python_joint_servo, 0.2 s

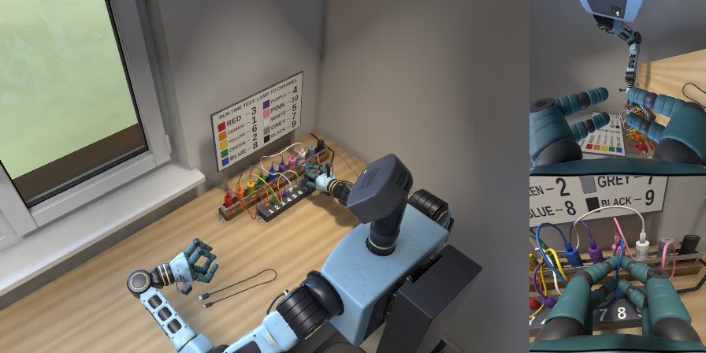R joints -3 39 -15 109 -24 -28 158, 589 -303 94, 98 -3 -19, -5 -99 -10, 0, tips 19 -3 132, 19 8 132, -19 7 131, -19 -8 131. L joints 18 43 3 87 138 -109 -61, 393 254 256, -27 -96 1, -17 4 -99, 20, tips 19 18 109, 19 -18 109, -19 -18 109, -19 18 109. Torso joints 677. Base. Camera -267 610 1294, 55 -45 -70, -64 -77 -2
right.servo_j([-0.057, 0.678, -0.261, 1.896, -0.418, -0.488, 2.754])
right.gripper.move(0.000)
right.move_thumb(0.019, -0.003, 0.132)
right.move_index(0.019, 0.008, 0.132)
right.move_middle(-0.019, 0.007, 0.131)
right.move_ring(-0.019, -0.008, 0.131)
left.servo_j([0.316, 0.749, 0.048, 1.515, 2.412, -1.906, -1.071])
left.gripper.move(0.020)
left.move_thumb(0.019, 0.018, 0.109)
left.move_index(0.019, -0.018, 0.109)
left.move_middle(-0.019, -0.018, 0.109)
left.move_ring(-0.019, 0.018, 0.109)
torso.move(0.677)
base.move(0.000, 0.000, 0.000)

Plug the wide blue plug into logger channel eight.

right.servo_j([-0.065, 0.632, -0.241, 1.861, -0.422, -0.455, 2.717])
right.gripper.move(0.001)
right.move_thumb(0.019, 0.011, 0.125)
right.move_index(0.019, -0.012, 0.122)
right.move_middle(-0.019, -0.010, 0.122)
right.move_ring(-0.019, 0.008, 0.123)
left.servo_j([0.324, 0.747, 0.042, 1.506, 2.409, -1.908, -1.071])
left.move_middle(-0.019, -0.017, 0.109)
